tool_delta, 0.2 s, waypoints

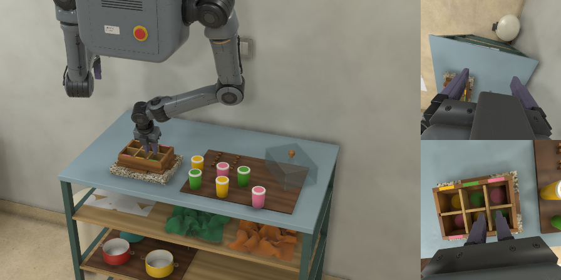R -235 1180 1980, 10 95 31, 95 0 -30, 24. L -503 1010 2267, 1 100 0, 29 -1 96, 94. Base. Camera 1288, 0 50 87, 100 0 0

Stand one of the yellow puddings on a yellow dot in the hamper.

R510532486504500488540 L499500500 B500500500
